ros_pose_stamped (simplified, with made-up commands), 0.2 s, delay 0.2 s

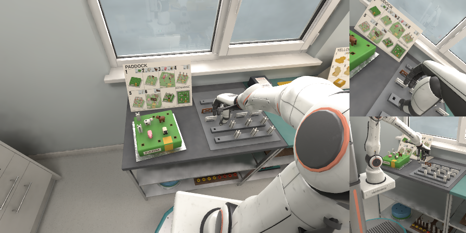R 564 4 131, 0 1 -100, 95 31 0, 48, tips 21 32 176, 34 101 178, 9 101 178, -14 57 94, -30 55 84. Base. Camera 18 168 744, 64 9 -76, 14 -99 0
pose: {position: {x: 0.5638, y: 0.0044, z: 0.1307}, orientation: {x: -0.588, y: -0.809, z: -0.003, w: 0.001}}
gripper: {position: 0.0481}
thumb: {thumb_x: 0.0213, thumb_y: 0.0317, thumb_z: 0.1764}
index: {index_x: 0.0340, index_y: 0.1010, index_z: 0.1779}
middle: {middle_x: 0.0094, middle_y: 0.1011, middle_z: 0.1780}
ring: {ring_x: -0.0137, ring_y: 0.0570, ring_z: 0.0937}
little: {little_x: -0.0300, little_y: 0.0552, little_z: 0.0844}
base: {forward: 0.0000, left: 0.0000, turn_left: 0.000}

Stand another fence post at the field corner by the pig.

pose: {position: {x: 0.5865, y: -0.0780, z: 0.1157}, orientation: {x: -0.595, y: -0.804, z: 0.000, w: -0.002}}
thumb: {thumb_x: 0.0215, thumb_y: 0.0320, thumb_z: 0.1765}
index: {index_x: 0.0340, index_y: 0.1011, index_z: 0.1779}
middle: {middle_x: 0.0094, middle_y: 0.1012, middle_z: 0.1780}
ring: {ring_x: -0.0138, ring_y: 0.0571, ring_z: 0.0937}
little: {little_x: -0.0299, little_y: 0.0556, little_z: 0.0836}
base: {forward: -0.0001, left: -0.0001, turn_left: 0.000}
